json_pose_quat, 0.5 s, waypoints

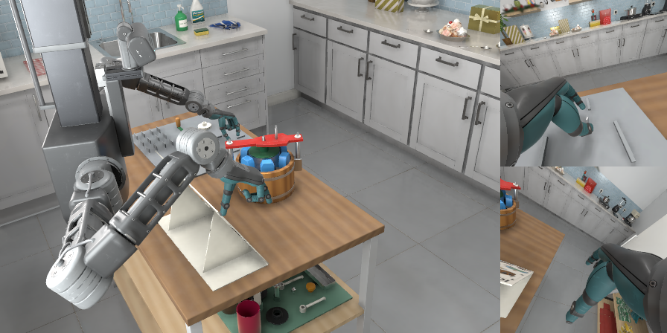R 399 -400 345, 0 0 -100, 98 18 0, 72, tips 15 -12 123, 16 105 124, 7 44 75, -10 40 66. L 489 540 53, 23 -32 -92, -88 -47 -6, 20, tips 15 -23 125, 15 -72 126, 6 -43 74, -10 -40 66. Base. Camera 266 -1372 1035, 13 85 -51, 98 -18 -6
{"right": {"position": [0.399, -0.400, 0.345], "rotation": [0.001, -0.642, -0.766, 0.002], "gripper": 0.072, "thumb": [0.015, -0.012, 0.123], "index": [0.016, 0.105, 0.124], "middle": [0.007, 0.044, 0.075], "ring": [-0.010, 0.040, 0.066]}, "left": {"position": [0.489, 0.540, 0.053], "rotation": [0.080, 0.837, -0.509, 0.186], "gripper": 0.020, "thumb": [0.015, -0.023, 0.125], "index": [0.015, -0.072, 0.126], "middle": [0.006, -0.043, 0.074], "ring": [-0.010, -0.040, 0.066]}, "base": [0.000, 0.000, 0.000]}

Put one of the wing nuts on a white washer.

{"right": {"gripper": 0.071, "middle": [0.007, 0.044, 0.074], "ring": [-0.010, 0.041, 0.065]}, "left": {"position": [0.490, 0.540, 0.059], "rotation": [0.091, 0.739, -0.652, 0.140], "gripper": 0.002, "thumb": [0.016, -0.035, 0.123], "index": [0.017, -0.057, 0.124], "middle": [0.006, -0.043, 0.072], "ring": [-0.010, -0.040, 0.064]}}
